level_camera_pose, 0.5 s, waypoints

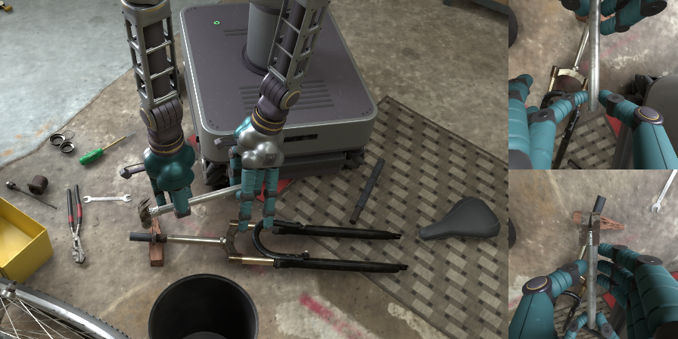R -126 1212 895, 6 100 1, -36 1 93, 17, tips 0 -26 232, 37 19 234, 0 19 234, -37 18 235. L 41 1206 954, -24 97 -10, -36 0 93, 15, tips 0 23 231, 37 -131 230, 0 -20 234, -37 -135 229. Camera 1402, 5 76 65, 100 -7 0
R468803474506600501464501593017t500500500i500500500m500500500r500500500 L510801489476597490464500593015t500500500i500500500m500500500r500500500

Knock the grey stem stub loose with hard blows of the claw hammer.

R468799473498600500463499593001t500517494i500490496m500492497r500490496 L510801488476597490464500593000t500483493i500503502m500528488r500493495
